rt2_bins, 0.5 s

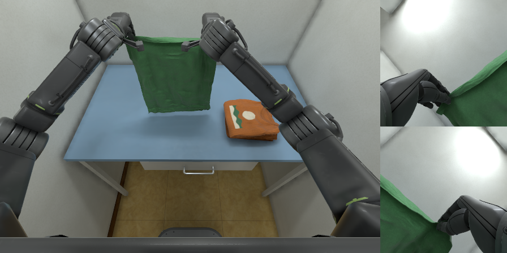R 694 -51 1218, 62 0 -79, 79 0 62, 0, tips 12 33 105, 14 43 105, 4 40 106, -10 38 102, -23 40 92. L 694 192 1219, 62 0 -79, -79 0 -62, 0, tips 12 -33 106, 17 -45 106, 4 -44 108, -10 -38 102, -24 -40 92. Base. Head 0 54. Camera 128 1 1498, 58 0 -82, 0 -100 0

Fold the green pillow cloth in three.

0 130 128 131 128 129 128 255 128 128 128 128 128 128 128 128 128 128 128 128 128 128 128 130 128 131 128 128 128 254 128 128 128 128 128 128 128 128 128 128 128 128 128 128 128 128 128 128 128 128
